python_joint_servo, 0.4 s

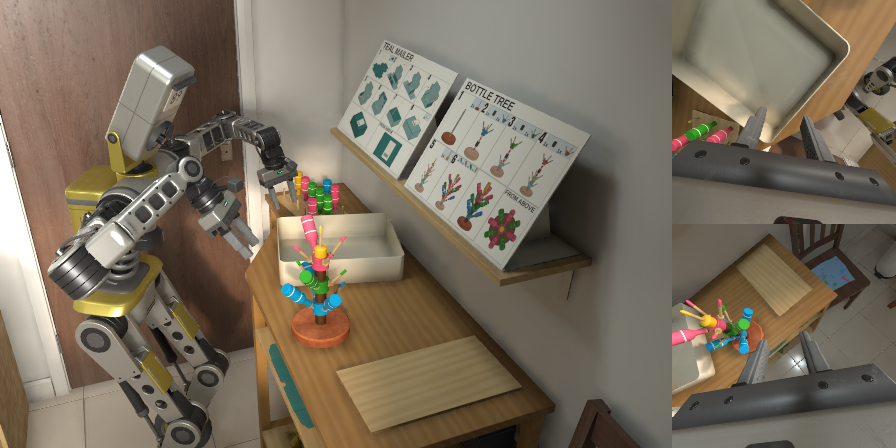R joints 130 70 -91 132 -89 90 62, 391 -251 374, 61 0 -79, 0 -100 0, 43. L joints 90 79 -79 132 -93 91 -1, 356 299 212, 21 1 -98, -78 -60 -17, 48. Torso joints 394. Base. Camera 706 -1365 1047, -10 88 -47, 99 12 1
right.servo_j([2.264, 1.220, -1.589, 2.299, -1.549, 1.576, 1.085])
right.gripper.move(0.043)
left.servo_j([1.577, 1.386, -1.383, 2.296, -1.616, 1.593, -0.015])
left.gripper.move(0.048)
torso.move(0.394)
base.move(0.000, 0.000, 0.000)

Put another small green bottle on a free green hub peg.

right.servo_j([2.264, 1.219, -1.590, 2.299, -1.549, 1.577, 1.085])
left.servo_j([1.506, 1.533, -1.386, 2.061, -1.630, 1.574, -0.223])
base.move(0.000, 0.000, -0.001)
